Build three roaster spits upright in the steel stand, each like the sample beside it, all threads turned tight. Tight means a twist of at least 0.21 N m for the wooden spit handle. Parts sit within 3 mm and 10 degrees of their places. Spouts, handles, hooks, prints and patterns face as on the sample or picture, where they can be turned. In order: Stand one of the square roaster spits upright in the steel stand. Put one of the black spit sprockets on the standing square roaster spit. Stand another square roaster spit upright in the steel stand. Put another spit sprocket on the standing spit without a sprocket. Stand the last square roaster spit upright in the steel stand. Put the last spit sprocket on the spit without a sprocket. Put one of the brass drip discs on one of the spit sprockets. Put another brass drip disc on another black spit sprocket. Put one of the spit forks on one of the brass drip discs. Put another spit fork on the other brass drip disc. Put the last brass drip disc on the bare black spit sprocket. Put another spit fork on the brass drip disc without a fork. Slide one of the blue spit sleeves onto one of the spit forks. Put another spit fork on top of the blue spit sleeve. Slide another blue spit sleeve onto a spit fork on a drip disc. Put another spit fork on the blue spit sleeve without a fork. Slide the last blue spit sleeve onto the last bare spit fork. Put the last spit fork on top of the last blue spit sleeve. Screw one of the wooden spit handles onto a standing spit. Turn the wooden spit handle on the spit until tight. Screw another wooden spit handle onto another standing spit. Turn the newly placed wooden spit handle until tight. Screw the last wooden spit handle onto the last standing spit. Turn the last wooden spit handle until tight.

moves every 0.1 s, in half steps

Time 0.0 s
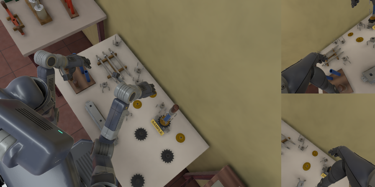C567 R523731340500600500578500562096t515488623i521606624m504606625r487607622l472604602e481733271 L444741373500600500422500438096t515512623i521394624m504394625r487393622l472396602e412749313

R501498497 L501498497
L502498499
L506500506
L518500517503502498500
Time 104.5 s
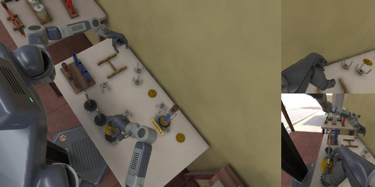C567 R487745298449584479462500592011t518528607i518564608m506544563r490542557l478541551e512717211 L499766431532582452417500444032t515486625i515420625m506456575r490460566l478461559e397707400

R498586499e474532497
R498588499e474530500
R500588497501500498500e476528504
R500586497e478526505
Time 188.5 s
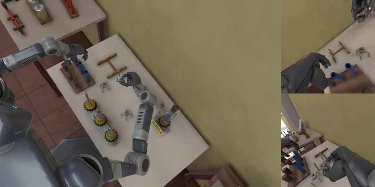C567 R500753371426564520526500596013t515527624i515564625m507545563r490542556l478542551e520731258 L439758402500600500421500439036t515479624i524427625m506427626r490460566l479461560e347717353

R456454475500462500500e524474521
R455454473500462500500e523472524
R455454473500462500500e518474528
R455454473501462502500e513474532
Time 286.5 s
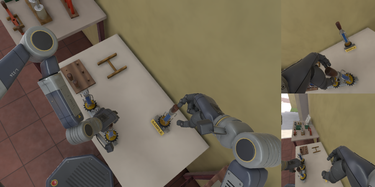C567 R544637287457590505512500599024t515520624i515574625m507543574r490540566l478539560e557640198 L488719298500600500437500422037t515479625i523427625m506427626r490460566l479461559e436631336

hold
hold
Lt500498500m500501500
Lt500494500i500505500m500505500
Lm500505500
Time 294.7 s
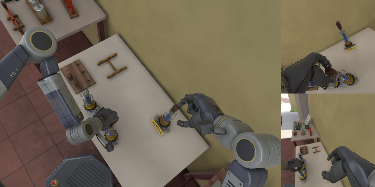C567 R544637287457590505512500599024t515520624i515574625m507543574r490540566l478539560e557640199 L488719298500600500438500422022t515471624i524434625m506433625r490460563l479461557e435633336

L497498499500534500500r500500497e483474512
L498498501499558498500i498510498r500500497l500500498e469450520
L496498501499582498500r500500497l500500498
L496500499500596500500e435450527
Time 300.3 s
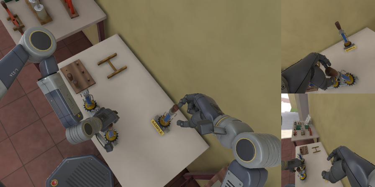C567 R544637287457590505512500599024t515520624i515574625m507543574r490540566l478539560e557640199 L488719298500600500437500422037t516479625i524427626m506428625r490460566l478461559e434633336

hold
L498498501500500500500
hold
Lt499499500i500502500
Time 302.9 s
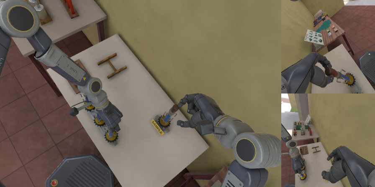C567 R544637287457590505512500599024t515520624i515574625m507543574r490540566l478539560e557640199 L488719298501600500439500579022t515472624i524436625m506435625r490458557l478459551e431607337

L497498499498602501500e516562503
L496500499500600500500e518584503
L496500501500600500500e534578489
L498500501500600500500
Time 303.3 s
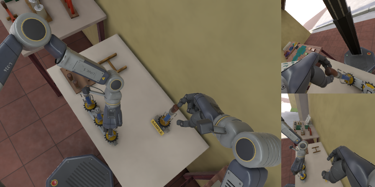C567 R544637288458590505512500599023t515520624i515574625m507543574r490540566l478539560e557640198 L488719298501600500511500599022t515472624i524436625m506435625r490458556l478459551e435622337

L499500496500600500500
L501500496500600500500
L499500496500600500500e564524449
L497500497502602499500
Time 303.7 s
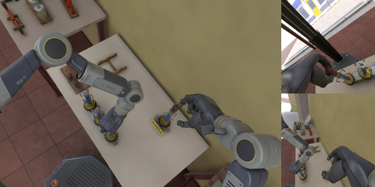C567 R544637287457590505512500599024t515520624i515574625m507543574r490540566l478539560e557640199 L488719298500600499577500563022t515472624i524436625m506435625r490458556l478459551e450626326

L497500499502590499500
L497500499500570500500
L497498497500542500500
L497498497500518500500
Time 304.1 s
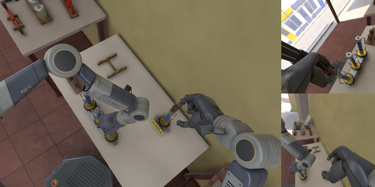C567 R544637287457590505512500599024t515520624i515574625m507543574r490540566l478539560e557640199 L488719298500600499599500515022t515472624i524436625m506435625r490458556l478459551e457625319

hold
hold
hold
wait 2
L495498497
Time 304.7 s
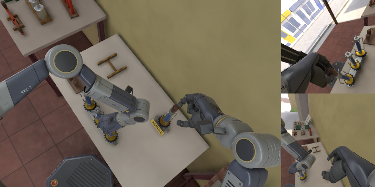C567 R544637287457590505512500599024t515520624i515574625m507543574r490540566l478539560e557640199 L488719298500600499599500513022t515472624i524436625m506435625r490458556l478459551e457625319

hold
hold
Lt500484495i499509498r500499499
L496498499500498500500t500492498i499504499m500504499r500499500
L496498499500494500500t500501500i499500500m500499500r500501500
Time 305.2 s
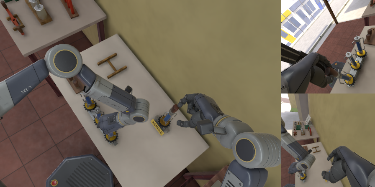C567 R544637287457590505512500599024t515520624i515574625m507543574r490540566l478539560e557640199 L488719298500600499599500515023t515473624i524436626m506435625r490457556l478459551e457625319

L497498499500476500500t500501500i500498500m500498500r500501500
L497500499500452500500t500502500i500497500m500497500
L496500499500428500500t500503500i500496500m500497500
L496500501500408500500t500506500i500493500m500495500r500501502l500501502
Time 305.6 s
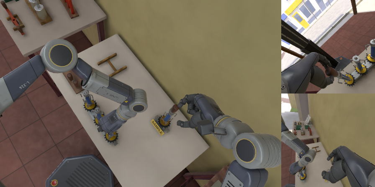C567 R544637287457590505512500599024t515520624i515574625m507543574r490540566l478539560e557640199 L488719298500600500584500555030t515476624i524431626m506431625r490459556l478459551e453627323

L496500501499400498500t500504500i500495500r500501506l500501503
L496498499499400498500m500497500l501503504
L496498499500400500500l501501505
L496498499500400500500r500500502
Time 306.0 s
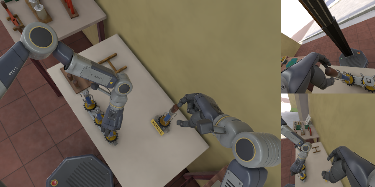C567 R544637287457590505512500599024t515520624i515574625m507543574r490540566l478539560e557640199 L488720298500600500521500598037t515480624i524427626m507427625r490459562l479461556e437627335

L497498497500400500500r500500502l500500503
L497498499500400500500r500500502
Re501500502 L496498499499400498500r500500502l500500502e441462520
L496500499499400498500r500500502
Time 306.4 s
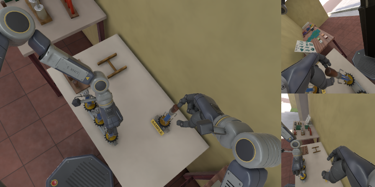C567 R544637287457590505512500599024t515520624i515574625m507543574r490540566l478539560e557640198 L488719298500600500447500585037t515480624i524427626m507427625r490460565l478461559e422621342

L497500499500400500500
L499498498500404500500
L502498499501424497500
L504498499501444497500e543466476
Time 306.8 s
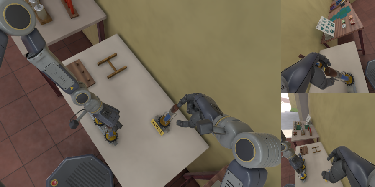C567 R544637287457590505512500599024t515520624i515574625m507543574r490540566l478539560e557640199 L488719297500600500407500536038t515480624i524427626m507427625r490460566l478461560e428606338

L502498499501454497500
L497500503502458499500e517500493
L498498501500446500500e510518499
L499498498499422498500e503550510
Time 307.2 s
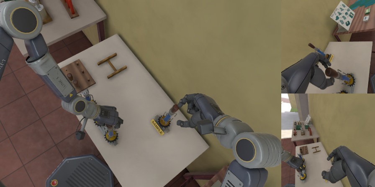C567 R544637287457590505512500599024t515520624i515574625m507543574r490540566l478539560e557640198 L488719298501600500400501496038t515480624i524427626m507427625r490460566l478461560e432606336

L497500499500406500500e488596521
L494502502501402502500e481630519
L494500500501408502500
L496500501502424499500
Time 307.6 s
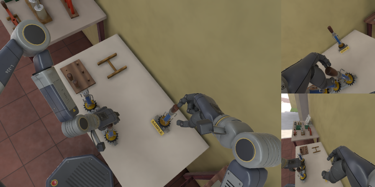C567 R544637287457590505512500599024t515520624i515574625m507543574r490540566l478539560e557640199 L487719298500600500426499433038t515480624i524427626m507427625r490460566l478461560e431629339

L499500498502450499500
L500498500500478500500
L500498500
hold
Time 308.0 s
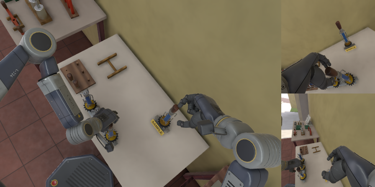C567 R544637287457590505512500599024t515520624i515574625m507543574r490540566l478539560e557640199 L488719298499600500438499422038t515480624i524427626m507427625r490460566l478461560e433634336

hold
hold
hold
L500500500
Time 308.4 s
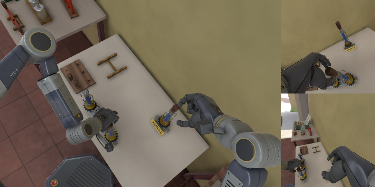C567 R544637287457590505512500599024t515520624i515574625m507543574r490540566l478539560e557640199 L488719298500600500437500422038t515480624i524427626m507427625r490460566l478461560e434635336

hold
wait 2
Lt500495500i500506500m500505500
hold
Lt500495500i500506500m500505500
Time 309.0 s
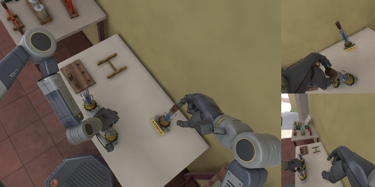C567 R544637287457590505512500599024t515520624i515574625m507543574r490540566l478539560e557640199 L488720298500600500437500422030t515476624i524432626m506431625r490460566l478461560e434635336

Lt500496500i500506500m500505500
Lt500496500i500506500m500505500
Lt500501500i500502500m500506500
Lt501494499i499503499m500502499
